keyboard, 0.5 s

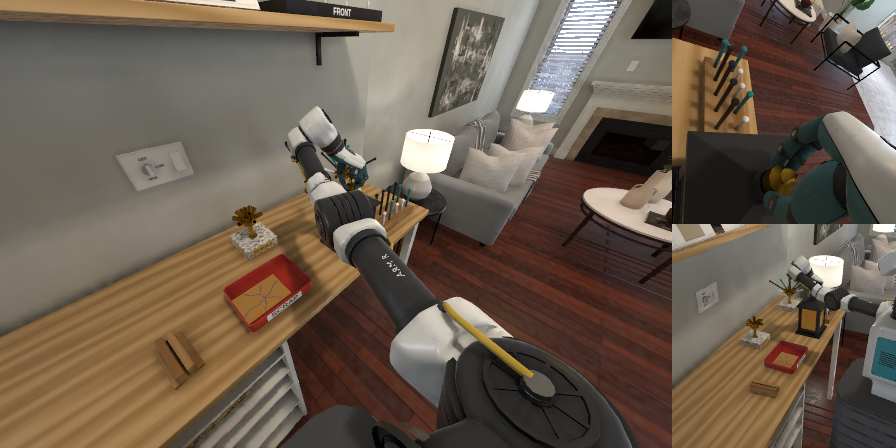R 50 366 666, 0 100 0, 98 0 20, 22, tips 16 28 124, 24 65 125, 5 65 125, -11 42 56, -22 42 51. Base. Head -37 38. Camera 625, 0 62 78, 100 0 0

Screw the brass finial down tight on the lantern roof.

> r1 s1 q21 z9 thumb -1 -23 6 index 2 15 3 middle 0 13 3
